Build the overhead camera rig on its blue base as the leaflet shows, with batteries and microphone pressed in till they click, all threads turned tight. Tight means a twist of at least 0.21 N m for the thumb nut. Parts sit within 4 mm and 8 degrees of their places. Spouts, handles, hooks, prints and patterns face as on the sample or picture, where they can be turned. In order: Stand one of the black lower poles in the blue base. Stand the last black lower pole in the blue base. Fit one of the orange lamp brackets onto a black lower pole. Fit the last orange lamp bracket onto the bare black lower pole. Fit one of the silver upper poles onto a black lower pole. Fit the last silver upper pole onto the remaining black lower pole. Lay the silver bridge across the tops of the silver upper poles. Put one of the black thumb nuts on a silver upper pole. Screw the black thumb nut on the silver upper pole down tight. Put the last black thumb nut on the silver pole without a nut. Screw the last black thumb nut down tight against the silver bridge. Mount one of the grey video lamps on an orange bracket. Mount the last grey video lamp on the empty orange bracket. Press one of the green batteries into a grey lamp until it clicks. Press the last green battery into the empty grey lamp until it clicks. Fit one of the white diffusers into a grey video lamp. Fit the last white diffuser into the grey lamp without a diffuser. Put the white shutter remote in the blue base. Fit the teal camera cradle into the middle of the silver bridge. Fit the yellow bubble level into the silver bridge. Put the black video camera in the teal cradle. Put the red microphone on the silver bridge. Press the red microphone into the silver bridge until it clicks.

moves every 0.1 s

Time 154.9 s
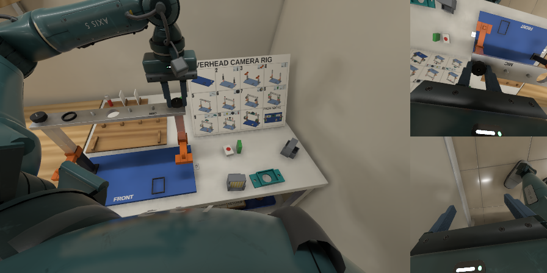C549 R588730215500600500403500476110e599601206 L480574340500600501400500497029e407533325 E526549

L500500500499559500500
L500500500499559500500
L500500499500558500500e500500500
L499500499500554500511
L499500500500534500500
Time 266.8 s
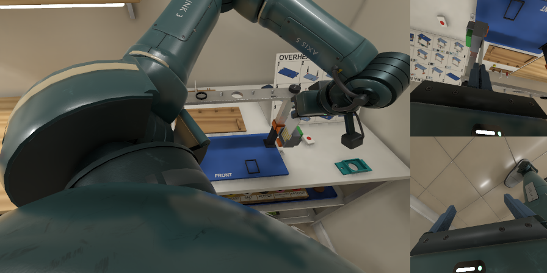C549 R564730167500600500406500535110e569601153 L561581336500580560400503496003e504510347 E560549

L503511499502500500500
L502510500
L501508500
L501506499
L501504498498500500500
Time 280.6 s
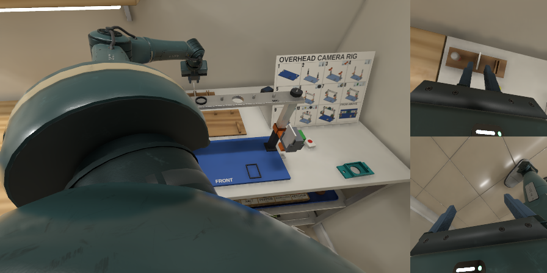C549 R564730167500600500406500535110e568601153 L486614437494586550599501510026e443544353 E560549

hold
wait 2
L502508504499501500500
L503517508499502500500
L501521510
L499519510
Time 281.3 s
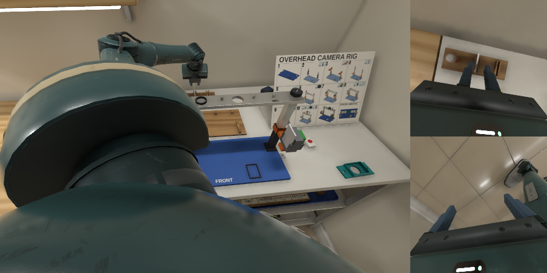C549 R564730167500600500406500535110e568601153 L486620440495587550600501508026e447548354 E560549

L499514508
L499509505
L499504502
L500501501
hold
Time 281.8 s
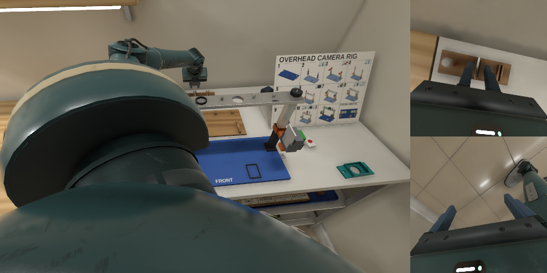C549 R564730167500600500406500535110e568601153 L486624442494587550600502509026e450551355 E560549

L500500500500500500474
hold
L500500500
hold
hold
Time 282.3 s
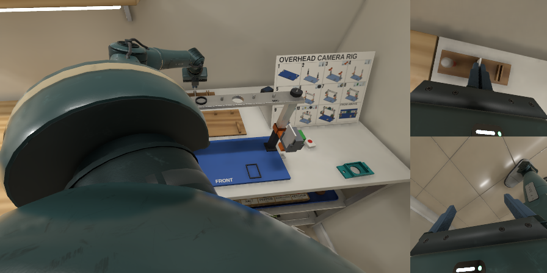C549 R564730167500600500406500535110e568601153 L486624442494587550600502509003e450551355 E560549

hold
hold
hold
L500490500
L500481499
L500474498
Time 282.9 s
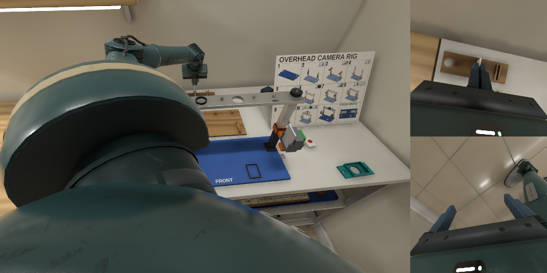C549 R564730167500600500406500535110e568601153 L486619442494587550600502509003e449550355 E560549

L500472495
L499475481
L497480464
L496488450500500500500
L496495442e468472481
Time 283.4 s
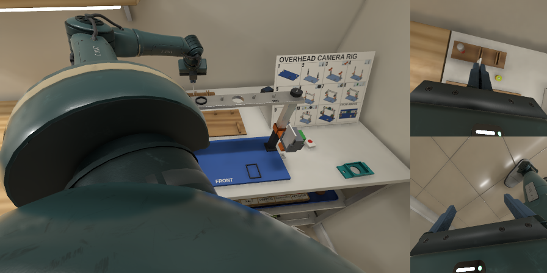C549 R564730167500600500406500535110e568601153 L485608428495586550600501509003e436538350 E560549

L496498439e474474481
L496498439e478475481
L496495439e479478480
L496491441e482479480
L496486448e484481480
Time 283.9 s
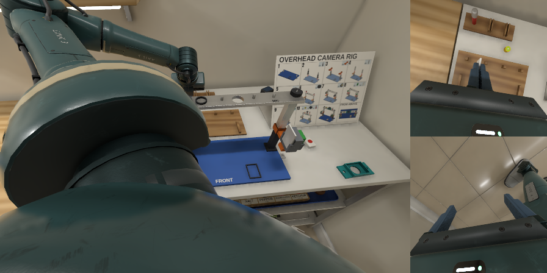C549 R564730167500600500406500535110e568601153 L483604392495586550600501508003e423524339 E560549

L497483456
L498485469
L499489481
L500495491
L500498497
